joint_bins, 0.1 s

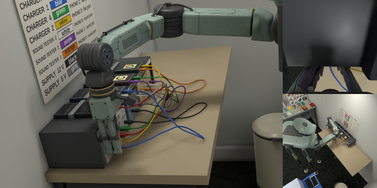R joints -38 98 -90 85 98 -91 77, 324 567 850, 0 0 -100, 72 -70 0, 24. Torso joints 618. Base. Camera -564 892 1360, 83 -40 -38, -49 -86 -17

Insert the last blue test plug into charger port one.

128 128 128 128 128 128 128 51 128 128 128 128
